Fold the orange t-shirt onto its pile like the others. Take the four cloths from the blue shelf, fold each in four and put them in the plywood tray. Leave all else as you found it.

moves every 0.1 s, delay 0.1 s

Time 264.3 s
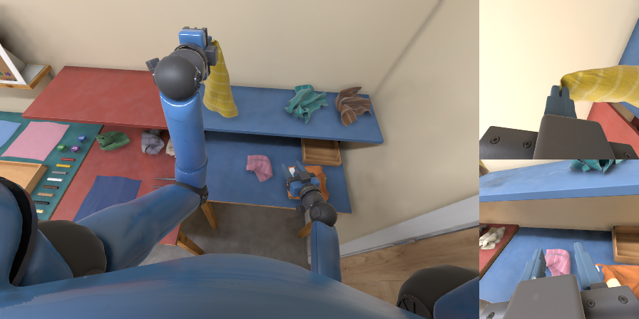C559 R546669343477534591597500524045e550649210 L477573381510525596497597476002e463634301

hold
hold
hold
hold
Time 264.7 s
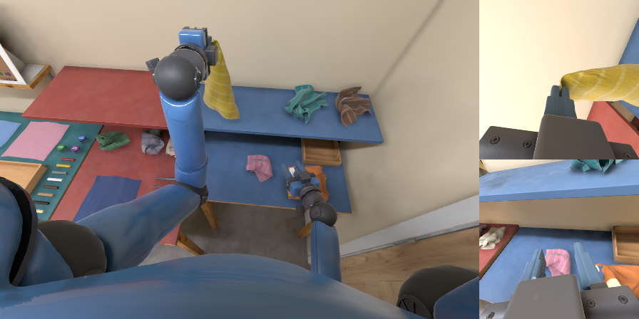C559 R546669343477534591597500524045e550649210 L477573381510525596497597476002e463634301

R498497500501500500500 L501500500500500496500
R497495501 L502500500500500492500
R495492501502500501500 L502500500499499488500
R494490501503500501500 L502500500498499484500
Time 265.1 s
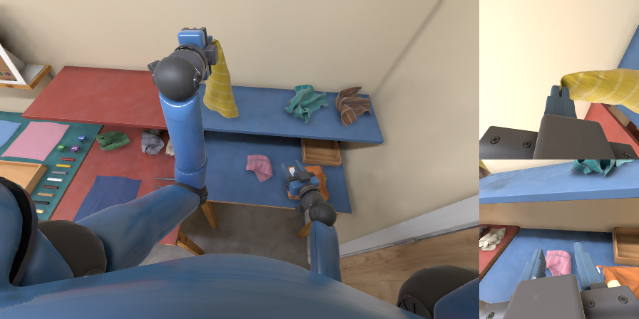C559 R544667343477532592597500524045e550649210 L478573381512524596509596475002e463635301

R493489501504500500500 L503500500497499483500
R493489501503499500500 L503500499497498483500
R494490501503500501500 L503499499497498482500
R494491501503500501500 L503499500497499482500
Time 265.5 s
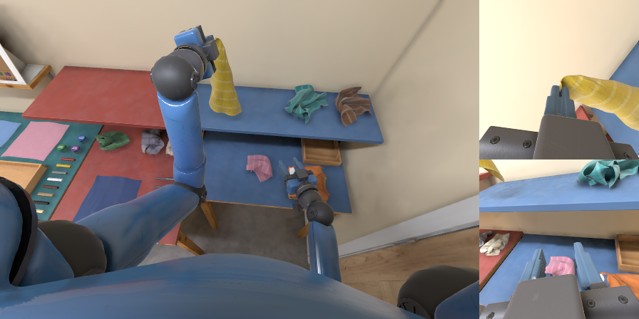C559 R542662344477527593597500524045e551649209 L479573381517524596535589471002e462635301

R492491500502499500500 L503500500497499483500
R492491501502500500500 L503500499497499483500
R492491501503500501500 L503500499496499483500
R493492500 L503499500496498483500
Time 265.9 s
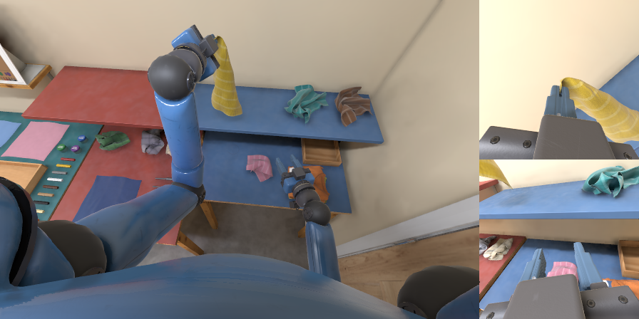C559 R539659344476525594597500525045e553649209 L480573381521524595555578468002e461635301

R492493499502499500500 L503499500496498483500
R492494499 L503500499496499483500
R492494499501499500500 L503500499496499483500
R491494499501499501500 L503499499496499483500
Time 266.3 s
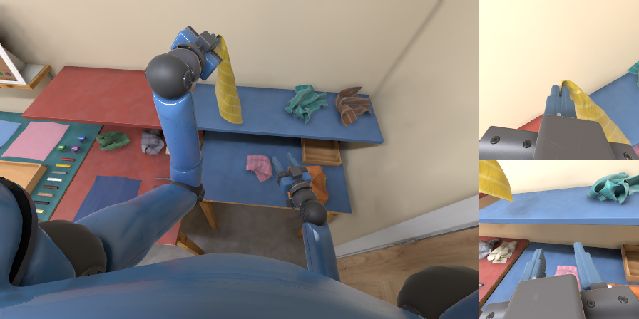C559 R535656344475522594597499526045e555649209 L482573380526524594575556465002e460635302

R490495499501499501500 L503499499495499483500
R490496499 L503500499495499483500
R490496498500499500500 L503500499495499483500
R490496498500498500500 L503499499495499483500
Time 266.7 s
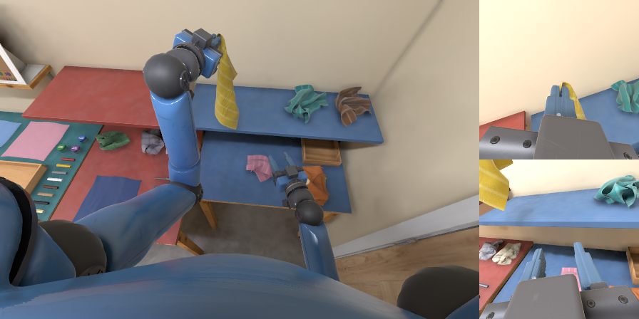C559 R531654344474521594596500527045e556649209 L483573380530524592587534463002e460635302

R490497499 L503499499494499484500
R490496499 L503499499494498484500
R491495499501499501500 L503500499494498483500
R491495499 L503500499494499483500
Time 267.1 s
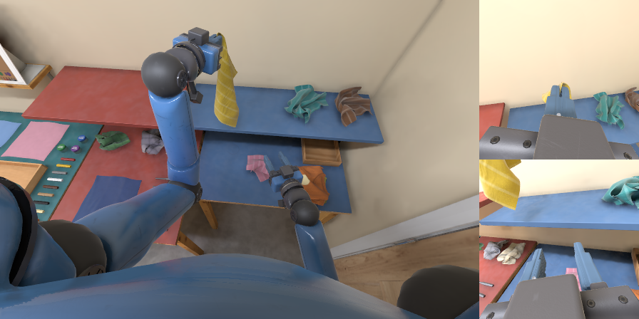C559 R526652343472520594596500529045e558649210 L485573380534524591593504464002e459635302

R491495500 L502500499494499484500
R491494500501500500500 L503499499493499484500
R492493500 L503499500493499484500
R492493501501501500500 L503500500493499484500
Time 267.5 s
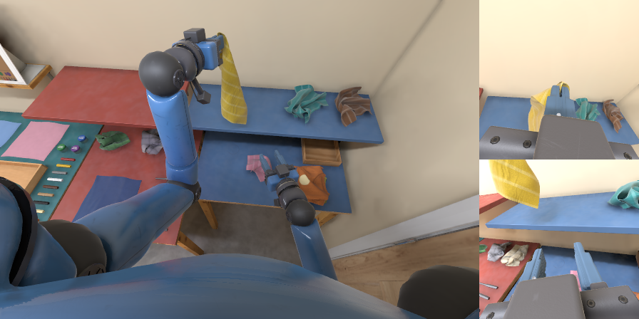C559 R522650343472519594596500529045e560649211 L486573380539524589591477467002e458634303

R492493501502501500500 L503500500493499484500
R492493501 L503500500493499484500
R492492501502501500500 L503500500492499484500
R492491501502501500500 L503500499492499485500
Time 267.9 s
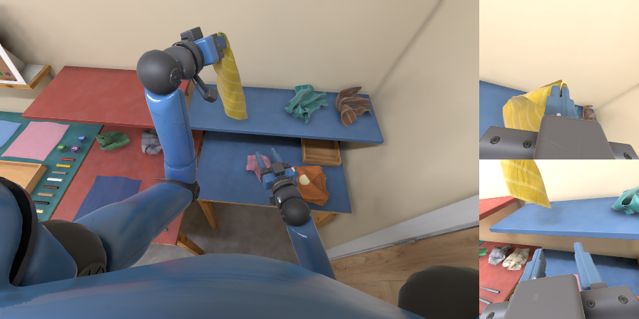C559 R519647344473517595596500528045e561650213 L487573380543524587584455471002e457634303

R492490501502501501500 L503499499492499485500
R492490500503501501500 L503500500492499484500
R492489500504502501500 L503500500492499485500
R492488501503502501500 L502500499492499485500
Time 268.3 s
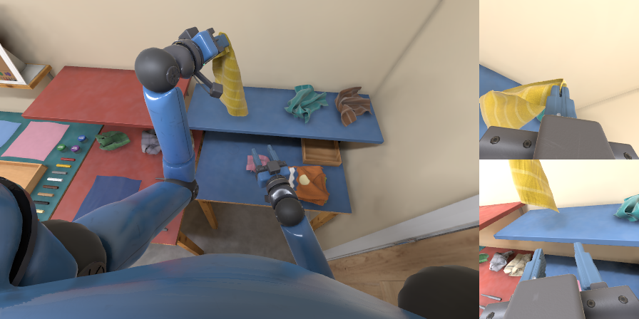C559 R516643344475513596597499526045e562650215 L488573380547524585571433480002e456634304

R494490500503501501500 L502499499493499488500
R496493500 L501500500495499492500
R497497500501500501500 L501500500497500496500
L501500499499500498500
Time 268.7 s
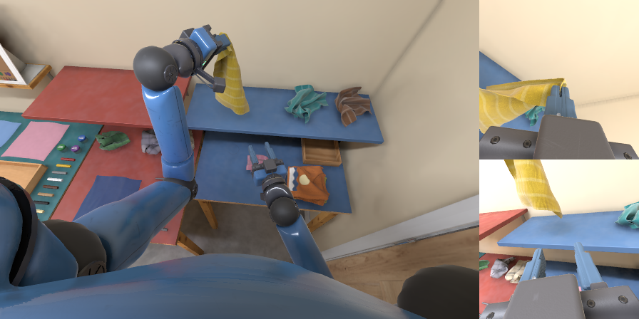C559 R513639344476509597597500524045e563651218 L489573380550525583560421488002e455634304

hold
L500499500
hold
hold
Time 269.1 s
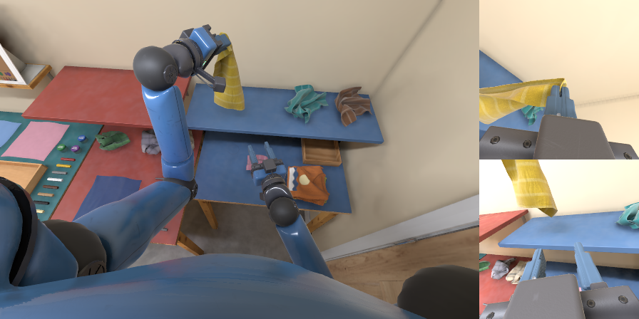C559 R513639344476509597597500524045e563651218 L489573380550524583559420488002e455634304

hold
hold
hold
hold
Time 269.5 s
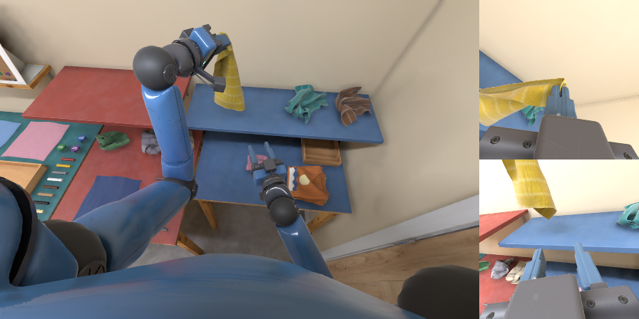C559 R513639344476509597597500524045e563651218 L489573380550524583559420488002e455634304

hold
hold
hold
hold
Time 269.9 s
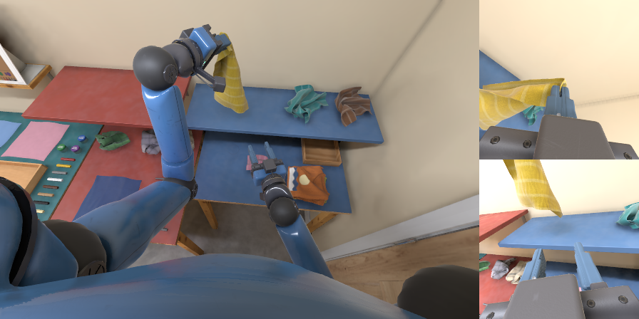C559 R513639344476509597597500524045e563651218 L489573380550524583559420488002e455634304

hold
hold
hold
hold
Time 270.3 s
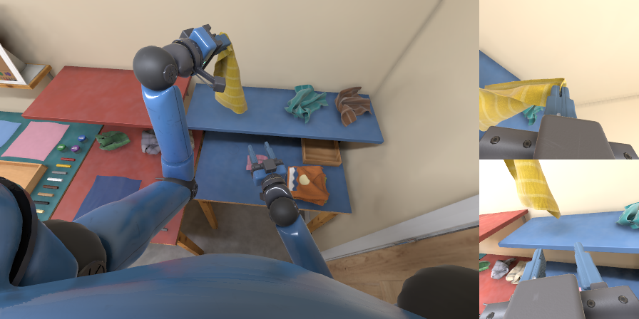C559 R513639344476509597597500524045e563651218 L489573380550524583559420488002e455634304

hold
hold
hold
hold
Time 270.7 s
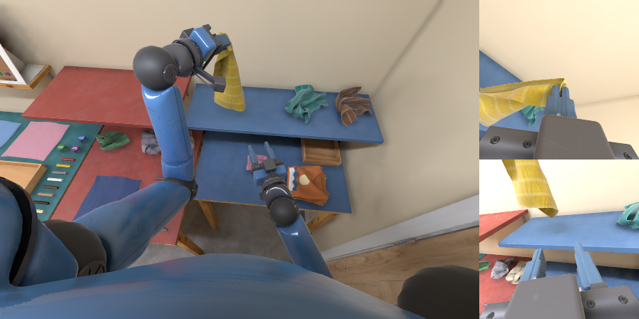C559 R513639344476509597597500524045e563651218 L489573380550524583559420488002e455634304

hold
R502504499499500499500 L500505494499500500500
R504509497498500499500 L500511488497500501500
R506515496496500499500 L501518481496501501500
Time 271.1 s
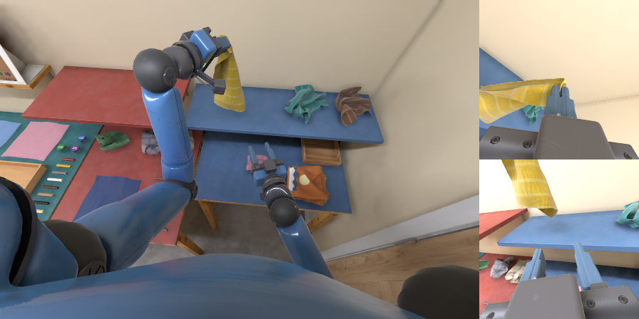C559 R514641344476510597597500524045e563650217 L489575377550526583560421490002e455635302

R507519495495500499500 L502523477495502501500
R507521495495500498500 L503526477493502502500
R507521495495500498500 L504528479492502503500
R506521496495500499500 L505530482492502503500
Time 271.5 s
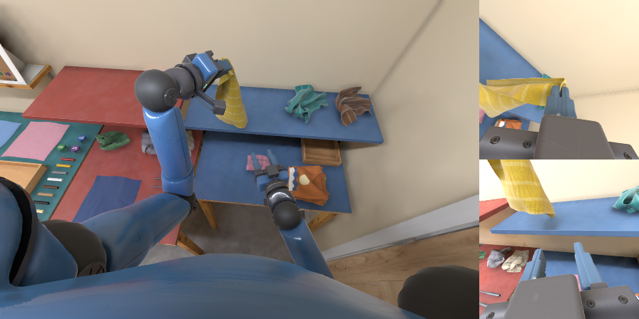C559 R517650342476518595597499524045e563649214 L490587367551535578562422495002e455641294

R505520496496500499500 L505532485492502503500
R504519496496501499500 L503534489491501505500
R504518496496501499500 L501535492491499506500
R503518496496500499500 L500535494492498508500
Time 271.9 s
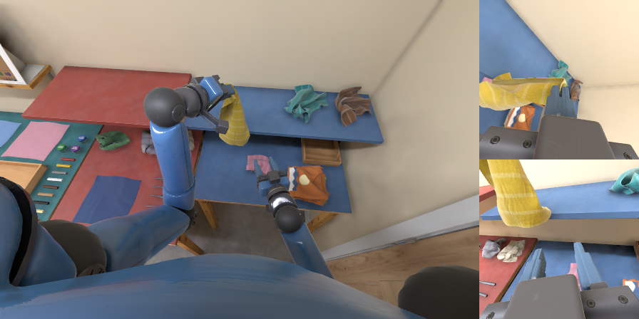C559 R519659340477524594597500524045e564649211 L492602362549549572567426505002e455645286

R503520496496500499500 L498535495492499509500
R503521496496500499500 L498535496492499509500
R502522497496500499503 L498535496492498509500
R501525497495500499500 L498536497491498509500
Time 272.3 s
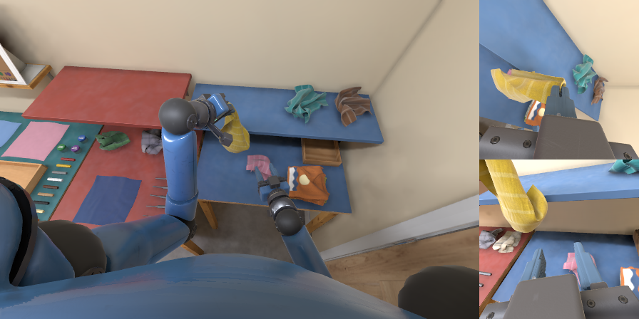C559 R520667339478530593597500524045e564648210 L491615360541561568575436513002e455647281

R501526496495500499504 L499536498491498509500
R500526495495500499500 L500535498490499508500
R499525495495500498500 L500533498490499508500
R499521496496500499500 L499528499492499506500
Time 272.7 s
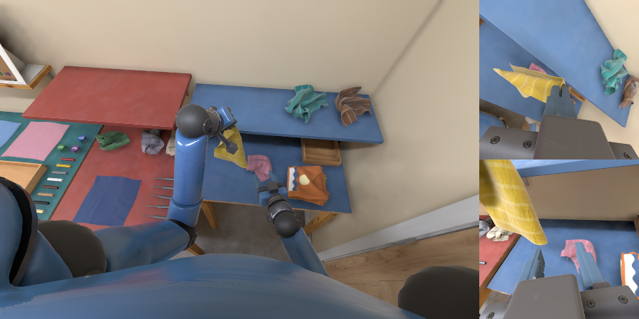C559 R520680337478538590597499524049e564648211 L491633359529577557583450524002e456648276

R499515497497500500500 L500520499494500504500
R499507499 L500509500497500503500
R500502500499500499500 L500502500
hold
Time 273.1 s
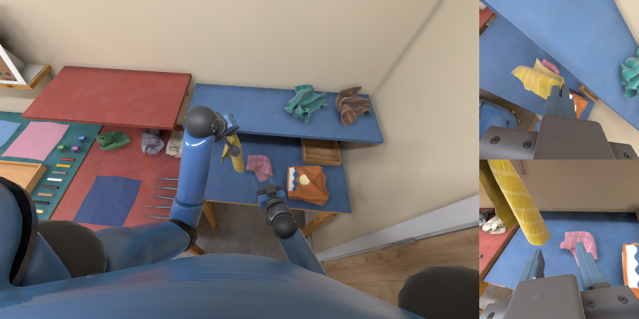C559 R520684336478540589597500524049e564649211 L491639359525581553585456527002e456648276

hold
hold
hold
hold
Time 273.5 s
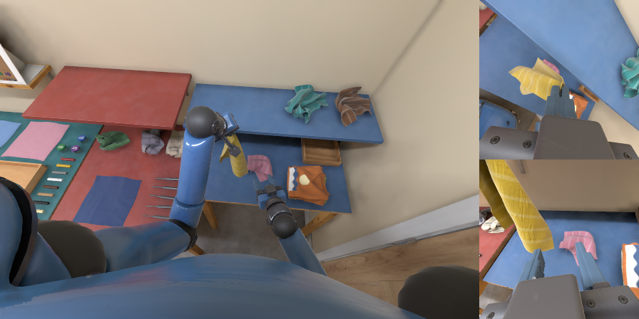C559 R520684336479541589597499524049e564649211 L491639359525581553585456527002e456648276

hold
hold
hold
hold
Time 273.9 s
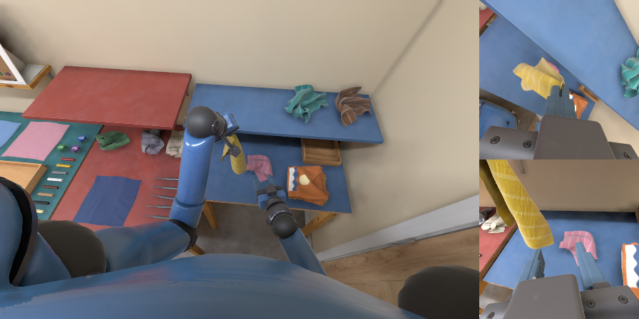C559 R520684336479541589597499524049e564649211 L491639359525581553585456527002e456648276

hold
hold
hold
hold
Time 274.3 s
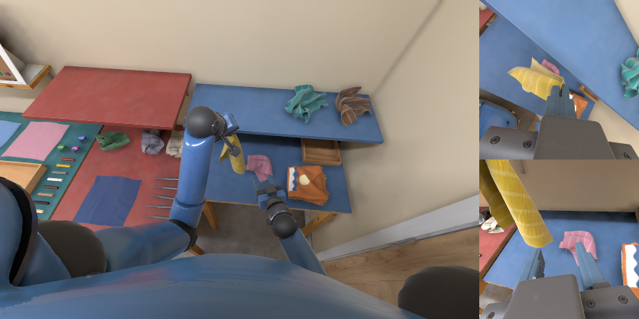C559 R520684336479541589597499524049e564649211 L491639359525581553585456527002e456648276

hold
hold
hold
hold
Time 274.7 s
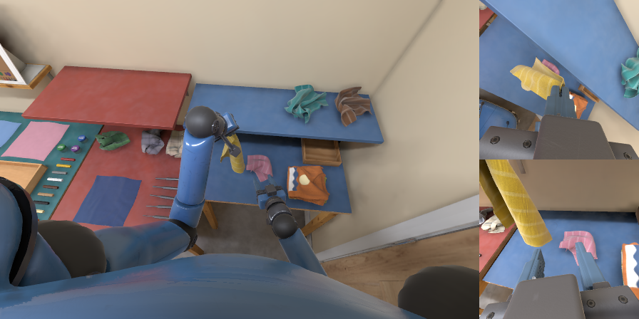C559 R520684336479541589597499524049e564649211 L491639359525581553585456527002e456648276

hold
hold
hold
hold
